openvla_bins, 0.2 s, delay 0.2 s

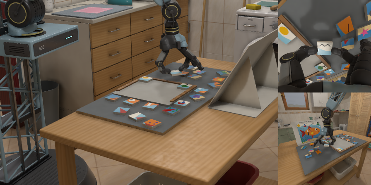R 158 -93 1997, 9 92 38, 93 -21 29, 39, tips 0 -33 158, 30 113 166, 0 30 160, -30 114 166. Camera 667, -3 -94 -35

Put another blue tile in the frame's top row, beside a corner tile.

125 136 105 130 189 150 41 128 128 128 128 128 128 128 128 128 128 128 128
